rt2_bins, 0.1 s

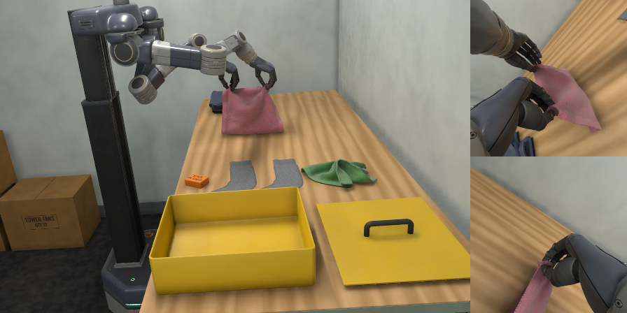R 566 99 211, -1 17 -98, 100 5 0, 1, tips 17 43 122, 21 60 125, 4 58 124, -13 55 122, -28 57 109. L 410 100 211, 1 17 -98, -100 6 1, 1, tips 14 -42 122, 21 -59 126, 3 -56 125, -12 -52 121, -28 -54 109. Base. Camera 484 -1746 639, -4 93 -38, 100 1 -8

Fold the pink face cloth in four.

0 128 121 123 126 128 128 255 128 128 128 128 128 128 128 128 128 128 128 128 128 128 128 128 122 123 126 127 128 255 128 128 128 128 128 128 128 128 128 128 128 128 128 128 128 128 128 128
